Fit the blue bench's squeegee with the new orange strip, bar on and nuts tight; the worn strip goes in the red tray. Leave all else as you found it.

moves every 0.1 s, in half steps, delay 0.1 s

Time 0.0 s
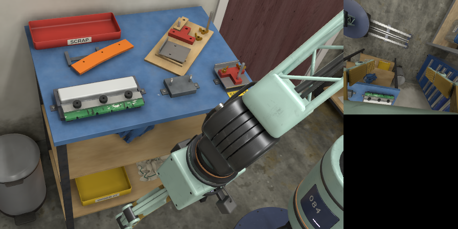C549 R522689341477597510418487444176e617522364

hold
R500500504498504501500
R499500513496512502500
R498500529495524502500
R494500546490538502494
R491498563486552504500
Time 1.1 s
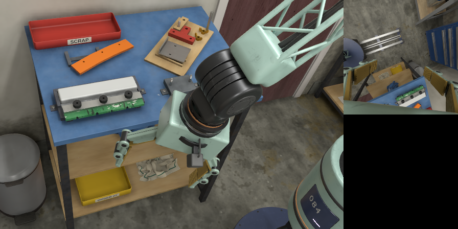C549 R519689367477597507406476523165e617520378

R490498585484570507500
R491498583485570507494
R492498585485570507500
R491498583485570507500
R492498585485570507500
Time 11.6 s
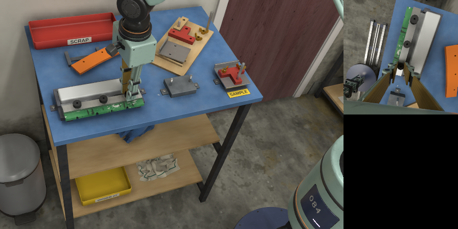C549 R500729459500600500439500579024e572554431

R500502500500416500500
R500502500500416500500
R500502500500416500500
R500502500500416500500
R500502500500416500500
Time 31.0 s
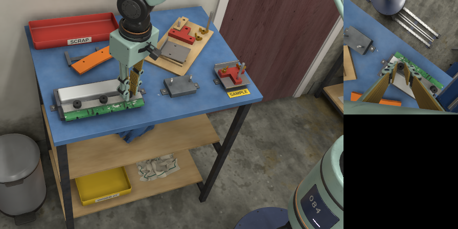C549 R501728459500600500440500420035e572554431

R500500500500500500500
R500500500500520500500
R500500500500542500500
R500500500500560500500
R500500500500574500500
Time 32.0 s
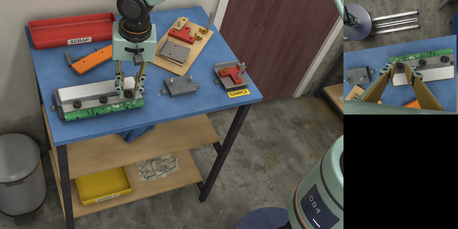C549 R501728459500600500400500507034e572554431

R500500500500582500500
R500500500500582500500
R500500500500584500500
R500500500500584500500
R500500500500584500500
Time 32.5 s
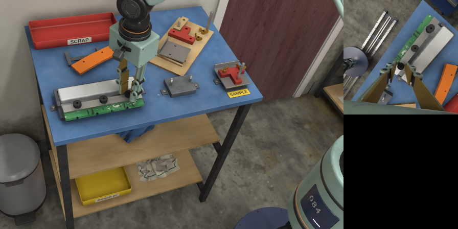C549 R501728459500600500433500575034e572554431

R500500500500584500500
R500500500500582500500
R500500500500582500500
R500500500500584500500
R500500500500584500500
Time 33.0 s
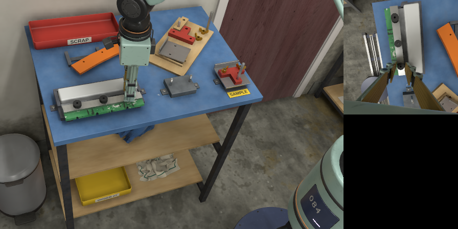C549 R501728459500600500504500600034e572554431

R500500500500582500500
R500500500500582500500
R500500500500584500500
R500500500500584500500
R500500500500584500500
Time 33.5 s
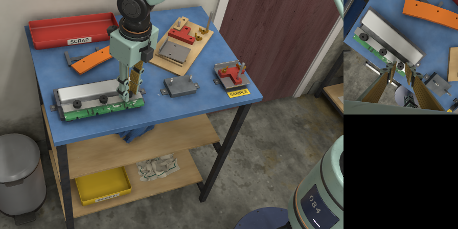C549 R501728459500600500572500569034e573554431

R500500500500584500500
R500500500500584500500
R500500500500582500500
R500500500500582500500
R500500500500584500500
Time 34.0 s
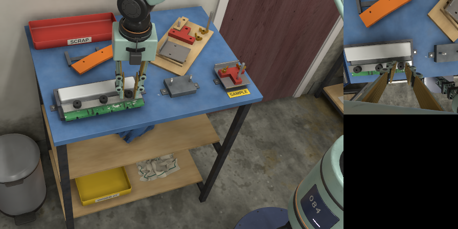C549 R501728459500600500600500500034e573554431

R500500500500584500500
R500500500500582500500
R500500500500582500500
R500500500500584500500
R500500500500584500500
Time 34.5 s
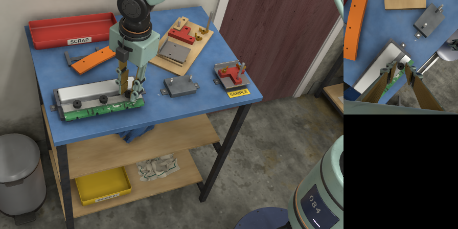C549 R501728459500600500571500430034e573554431

R500500500500584500500
R500500500500584500500
R500500500500580500500
R500500500500572500500
R500500500500558500485
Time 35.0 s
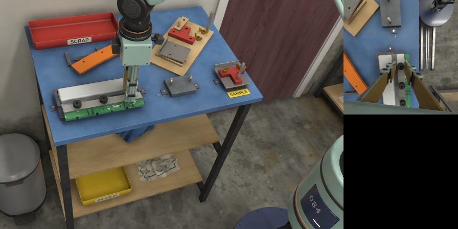C549 R501728459500600500506500400034e573554431

R500500500500540500500
R500500500500522500500
hold
hold
R500500500500498500494
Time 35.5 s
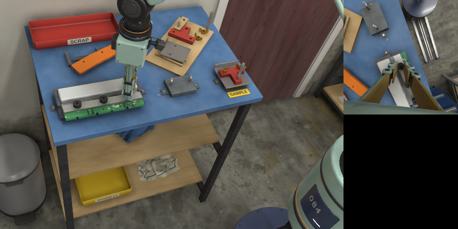C549 R501728459500600500486500401024e573554431

hold
hold
R500500500500492500500
R500500500500482500500
R500500500500462500500
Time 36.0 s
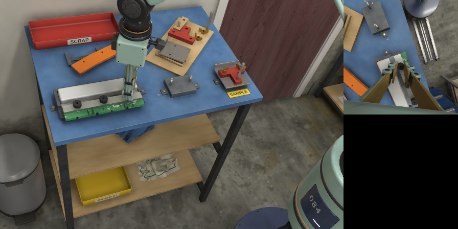C549 R501728459500600500492500400024e573554431

R500500500500444500500
R500500500500428500500
R500500500500420500500
R500500500500418500500
R500500500500418500500
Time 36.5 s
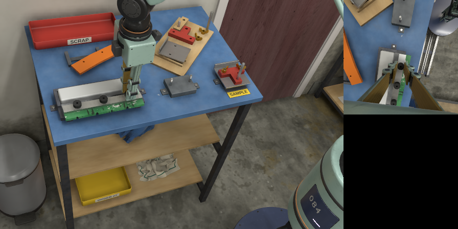C549 R501728459500600500554500416024e573554431

R500500500500416500500
R500500500500416500500
R500500500500416500500
R500500500500416500500
R500500500500418500500
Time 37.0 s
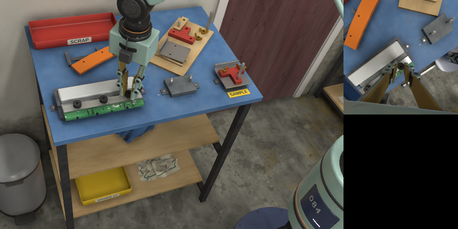C549 R501728459500600500597500477024e573554431

R500500500500418500500
R500500500500416500500
R500500500500416500500
R500500500500416500500
R500500500500418500500
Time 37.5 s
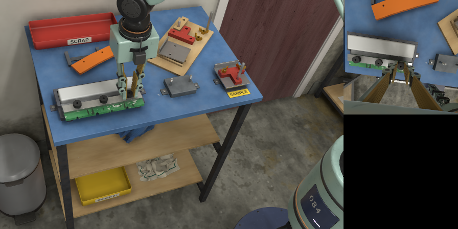C549 R501728459500600500586500551024e573554431

R500500500500416500500
R500500500500416500500
R500500500500416500500
R500500500500416500500
R500500500500418500500
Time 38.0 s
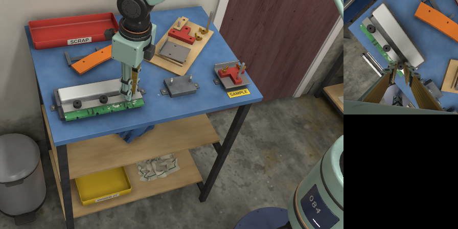C549 R501728459500600500526500597024e573554431

R500500500500418500500
R500500500500416500500
R500500500500416500500
R500500500500416500500
R500500500500416500500
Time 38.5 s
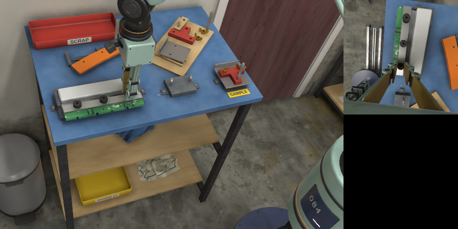C549 R501728459500600500452500588024e573554431

R500500500500418500500
R500500500500418500500
R500500500500416500500
R500500500502416499500
R500500500502416499500
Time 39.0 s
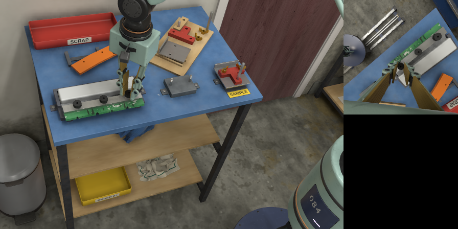C549 R501728459500600500404500530024e573554431

R500500500500416500500
R500500500499416498500
R500500500499418498500
R500500500500418500500
R500500500500418500500
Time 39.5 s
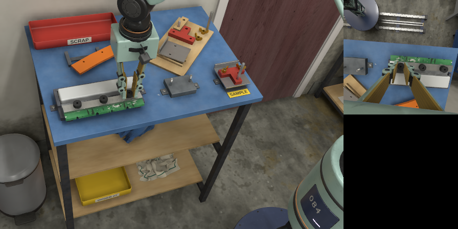C549 R501728459500600500411500455024e573554431

R500500500502424499500
R500500500500436500500
R500500500500458500500
R500500500500476500500
hold
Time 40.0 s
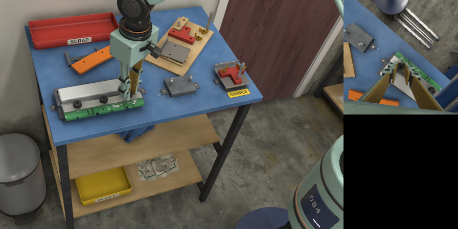C549 R501728459500600500443500418024e573554431

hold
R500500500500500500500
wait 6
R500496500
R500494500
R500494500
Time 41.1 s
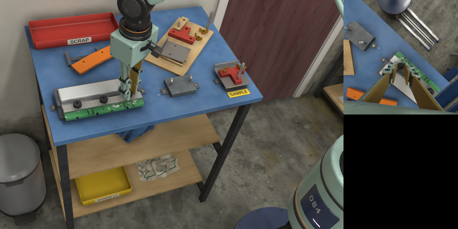C549 R501727459500600500443500418024e573553431

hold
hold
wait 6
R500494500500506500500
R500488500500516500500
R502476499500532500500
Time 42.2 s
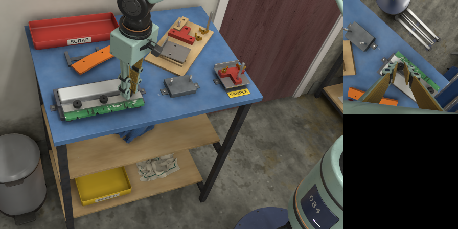C549 R501726459500600500439500421024e574553431

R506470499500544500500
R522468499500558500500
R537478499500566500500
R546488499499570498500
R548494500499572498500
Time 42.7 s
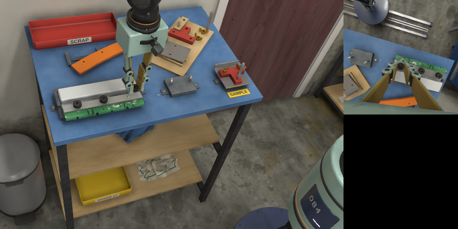C549 R507719458499600500407499462024e581546429

R548500500499572498500
R548500499499572498500
R546500499501572497500
R544502500501572497500
R545504498499572498500
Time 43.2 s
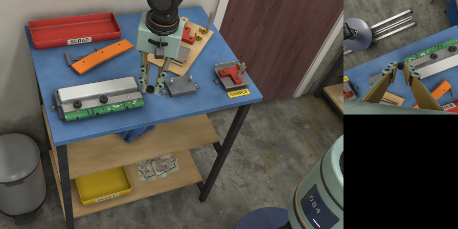C549 R519720458499600501404499528024e587542430

R545510498499572498500
R539522500499572498500
R532534499499572498500
R520544500499572498500
R509550500499572498500
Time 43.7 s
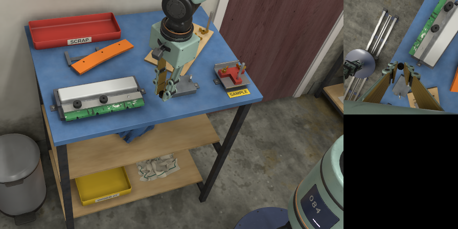C549 R529726458500600500442500581024e587542432

R503552501500566500500
R502550499500554500500
R500538500501536502500
R500528500500520500500
R502518499
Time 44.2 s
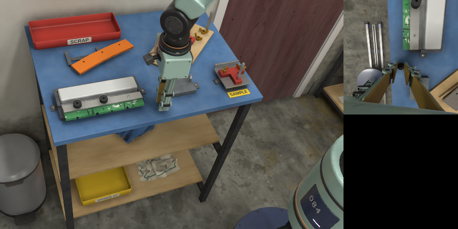C549 R529738458500600500481500598024e580549435

R500510500
R500504500
hold
hold
R500500500
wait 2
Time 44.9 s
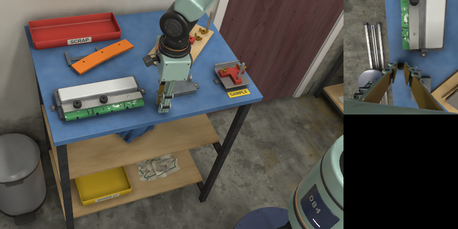C549 R529739458500600500481500598023e579550436

hold
R500500500500500500512
hold
hold
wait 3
R500492500500508500500
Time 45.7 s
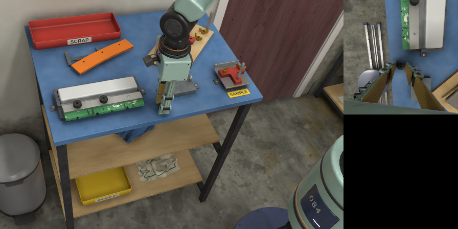C549 R529739458500600500481500598036e579550436

R500482500500518500500
R500464500500532500500
R498452501500546500500
R493442499500560500500
R486442498500570500500
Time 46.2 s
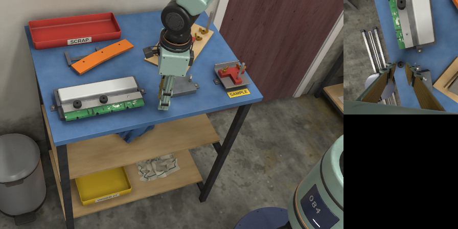C549 R529731458500600500509500600036e585544433

R472452495500574500500
R458464495499574498500
R451480493499574498500
R448490492500574500500
R446498491500574500500
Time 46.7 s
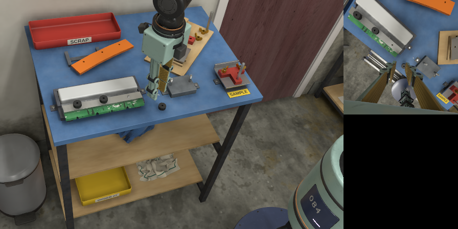C549 R520720457500600500569500572036e585543429

R447500493500574500500
R448504492501574502500
R448504490501574502500
R446502491499574503500
R445504494499574503500
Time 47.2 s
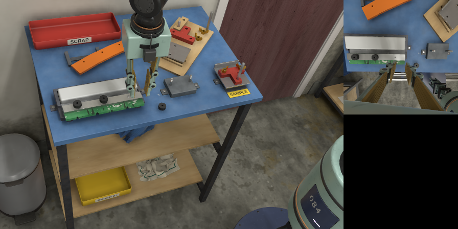C549 R506720454501600500599499512036e578548427

R447504493502572504500
R443504490502572504500
R439504490501572502500
R437504491499570503500
R441502491499558503500
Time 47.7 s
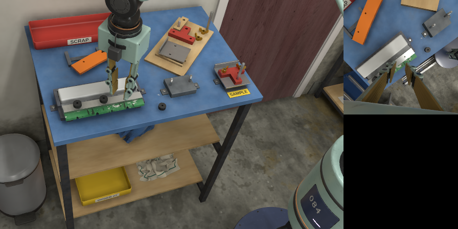C549 R491721453501600500585499448036e569555426

R453502492501544502500
R467502495502528504500
R481502497502516504500
hold
R498500501
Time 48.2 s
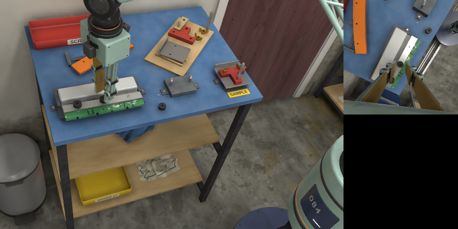C549 R481722451501600500565500424036e565559425

hold
R500500500498500501500
hold
R500500500
hold
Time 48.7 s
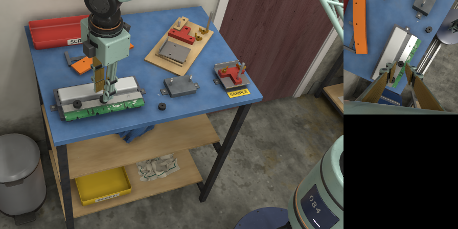C549 R481722451500600500565500424036e566559425

hold
R500504500500508500500
R500508500500518500500
R500516500500534500500
R500518500500550500500
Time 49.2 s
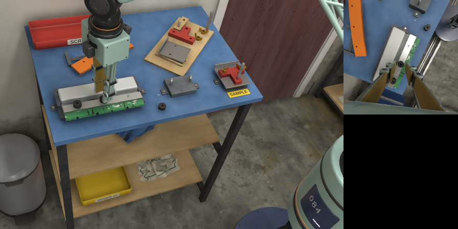C549 R481724451500600500554500416036e565559426

R500520500500562500500
R500518500500568500500
R500516500500564500500
R500514500500552500500
R500510500500536500500
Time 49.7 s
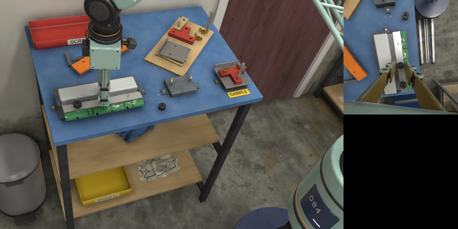C549 R481728451500600499502499400036e563562426

R500506500500520500480
hold
R500500500503502501500
hold
R502500499500500500500
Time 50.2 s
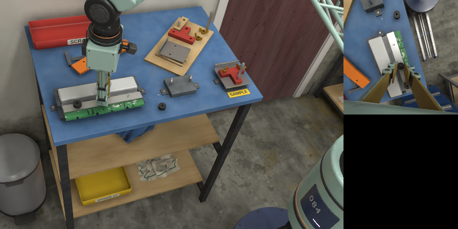C549 R481729451500600500492500400024e563562426

hold
R500500500
R500500500500500500490
hold
hold
hold
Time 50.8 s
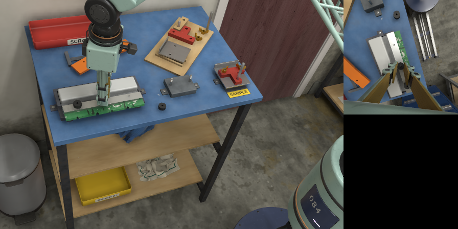C549 R481729451500600500492500400023e563562426

hold
hold
R500500500500492500500
R500500500500482500500
R500500500500462500500
R500500500500442500500
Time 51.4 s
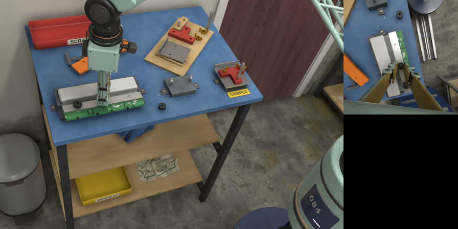C549 R481729451500600500506500400023e563562426

R500500500500426500500
R500500500500420500500
R500500500500418500500
R500500500500416500500
R500500500500416500500
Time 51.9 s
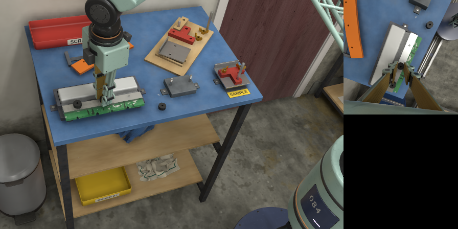C549 R481729451500600500571500430023e563562426

R500500500500416500500
R500500500500416500500
R500500500499418498500
R500500500499418498500
R500500500500416500500
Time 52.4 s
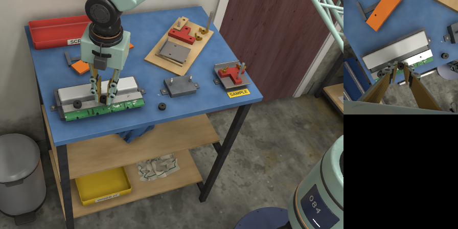C549 R481729451499600500600501498023e563562426

R500500500502416499500
R500500500502416499500
R500500500502416499500
R498500501499416498500
R498500501500416500500
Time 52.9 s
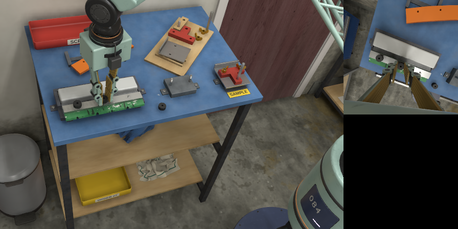C549 R481729451500600500572500569023e563562426

R500500500502416499500
R500500500502416499500
R500500500502418499500
R500500500502416499500
R500500500502416499500
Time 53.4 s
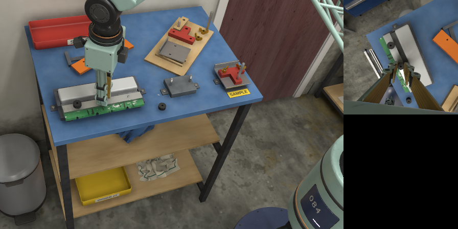C549 R481729451500600500504500600023e563562426

R500500500502416499500
R500500500502416499500
R500500500502416499500
R500500500502418499500
R500500500502418499500
